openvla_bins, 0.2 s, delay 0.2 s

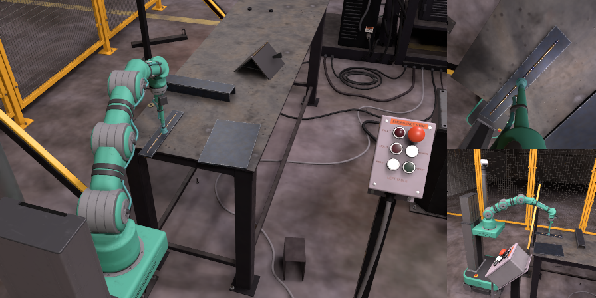R -256 -71 1947, 3 79 62, 85 -34 40, 0. Camera 1145, -3 -78 -62

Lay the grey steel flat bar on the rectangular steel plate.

128 125 126 128 128 128 0
